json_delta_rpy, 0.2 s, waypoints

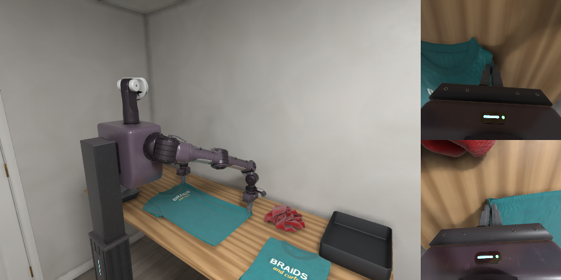R 600 -333 30, -7 1 -100, -100 2 7, 4. L 621 277 31, -7 0 -100, 100 -2 -7, 4. Base. Camera -476 -916 779, 75 62 -24, 64 -77 0

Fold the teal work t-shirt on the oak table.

{"right": {"position": {"x": -0.3, "y": -0.7, "z": -1.4}, "rotation": {"roll": -0.2, "pitch": -0.4, "yaw": -0.5}, "grip": 0.11}, "left": {"position": {"x": 0.6, "y": 0.7, "z": -0.2}, "rotation": {"roll": -0.4, "pitch": -0.8, "yaw": 0.0}, "grip": 0.13}, "base": {"forward": 0.0, "left": -0.1, "turn_left": 0.0}}
